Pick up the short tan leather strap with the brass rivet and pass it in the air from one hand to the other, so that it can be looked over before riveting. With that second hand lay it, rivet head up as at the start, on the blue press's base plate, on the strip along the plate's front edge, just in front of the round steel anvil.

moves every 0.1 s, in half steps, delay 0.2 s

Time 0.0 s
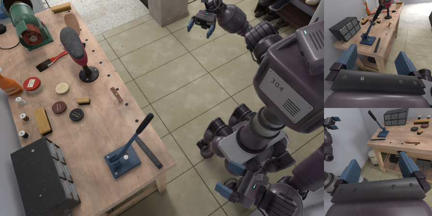C560 R534683455450519415414505551094e628721481 L542685289420517557560532574094e626746283

hold
R500506500 L500508500e509504487
R498522500500500498500e499518494 L498526498500500498500e524516462
R496540498e497532488 L496546498e533532445
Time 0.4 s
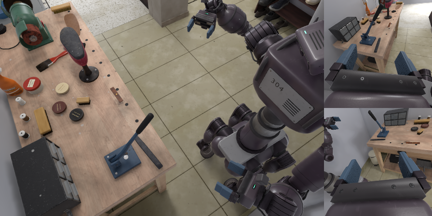C560 R534683455450519415414505551094e628721481 L542685289420517557560532574094e626747283

R496552498502500498500e498540482 L496556498502500498500e534540441
R498554498e500540478 L498556500e534540443
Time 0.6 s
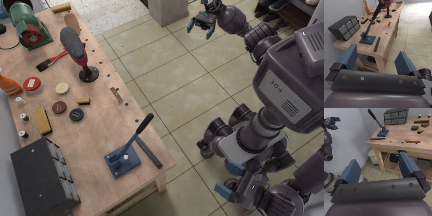C560 R533687455451519415414506551094e628724479 L541690288420518557560531574094e630749277

R500498496500500500500e500496502 L502496498
Re499490510
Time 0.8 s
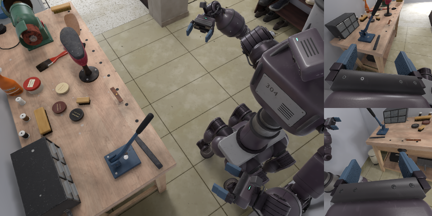C560 R534688455450517415414504551094e628726477 L541691289420518557560531574094e630751275

hold
hold
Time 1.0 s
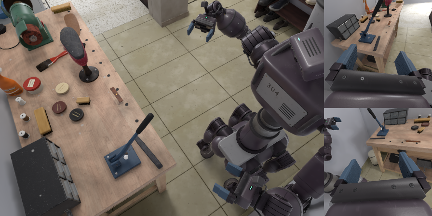C560 R533689455451519415414506551094e628725479 L541692289420518557560530574094e631751276

hold
R490504497504496500460 L494498501498500498460
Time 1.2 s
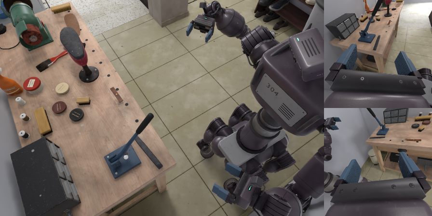C560 R533689454451519415414506551094e628725478 L541692288420518557560530574094e631751276

R475510492508494501460 L484496502498500496460
R450518481514486501460 L470494503499500494460
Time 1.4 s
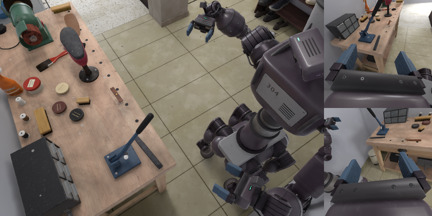C560 R533689454451520415414505551094e627725479 L541692289420518557560530574094e630751276

R428524475518482502500 L457492506497502492500
R411530469524476500464 L441486508495502487500
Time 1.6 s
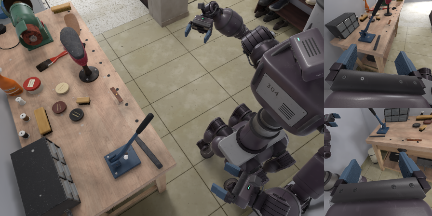C560 R528691453455523414412503547080e622725482 L538691289421520557561530574094e627750274

R403534467526474500500 L429484509494502483500
R401534464528474503500 L425480511494502481460
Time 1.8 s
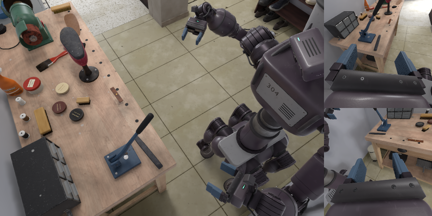C560 R520694450461530413408499540054e612724487 L533690290422524558563528572093e621747272

R401534466528474503500 L425482511494502481466
R399534466528474503500 L423480511494502483500
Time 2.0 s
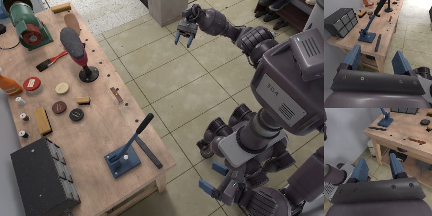C560 R510697446470538412405495531046e599722492 L525688291424531558565526571064e613742269

R399536468528474503500 L423480511494502483500
R399536466528474503500 L423480511494502483500
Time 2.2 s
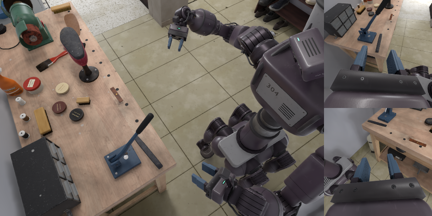C560 R500701443478546414403491521044e586718494 L517686292427536558567523570044e605737266

R401534468528474503500 L425482511494500481500
R401534468528474503500 L425480511494500481500
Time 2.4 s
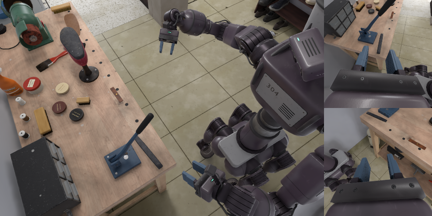C560 R489704439485554417401489510044e573715495 L509684293430542558569521569044e597731265

R401534468528474503500 L423480511494502481500
R399534468526474502500e376456468 L423480511494502483500
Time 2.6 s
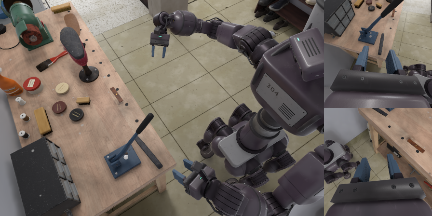C560 R480708436493561421401488500044e561710495 L502682295433548557571518569044e590725264

R399534468526472502500e380460456 L425480511494502483500
R398534470528472503500e381462444 L425480511494502483500
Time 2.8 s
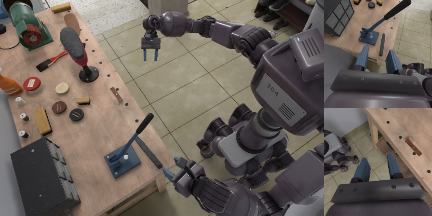C560 R469711433499568427401487489044e549705492 L494680296437554556572515567044e583718264

R398534470528474503500 L425478511494502483500
R400534470526476502500 L425480511494502483500
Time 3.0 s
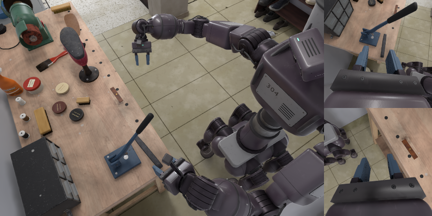C560 R459715430506575434403488478044e536701487 L486678297441559555574512566044e576711265

R402534471526474502500 L427480509494502483500
R404532471526474504500 L431482509494502483500
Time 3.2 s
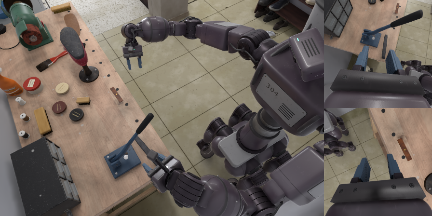C560 R449718427511581442406490469044e525698479 L478676298445563554575509566044e570703267

R407532469526476504500 L433482510496502483500
R413532470524478502500 L441484508495500485500
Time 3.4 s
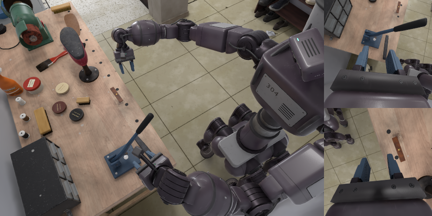C560 R439721425515586451409492459044e515694470 L471674299450568554576506565044e564694269

R418530472522478502500 L449484507495500489500
R432524475518480502500 L461490504497500494500
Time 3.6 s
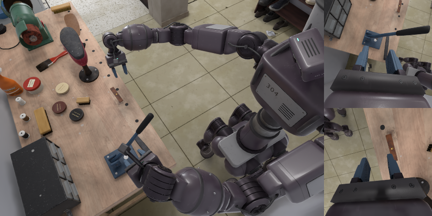C560 R430724422518590459413495452044e507691459 L465673300454571553577502564044e560685272

R452516481514486501500 L474492503498500496500
R473510487508492501500 L488496503498500496500
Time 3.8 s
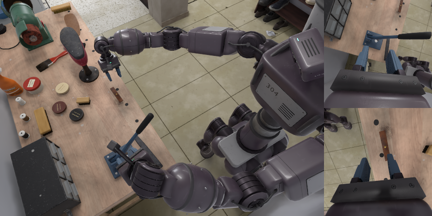C560 R423727420520592467416499445044e500687447 L460671301456573552577501564044e557679275

L496496502
hold
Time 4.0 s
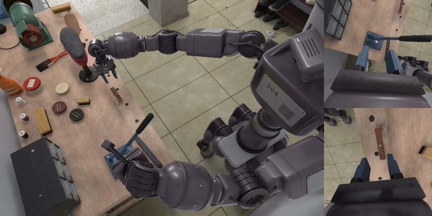C560 R420728419521593470418500443044e496684440 L459671301457574551577500564044e556676276

hold
hold
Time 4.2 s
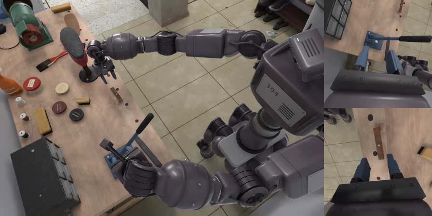C560 R419728418521593471418500442044e496684440 L459671301458575551577500564044e556676277

R498502500 L498502500
R498516500e497508508 L496518500e493524507
R498538498502500500500e496522524 L496542500502500498500e485558513
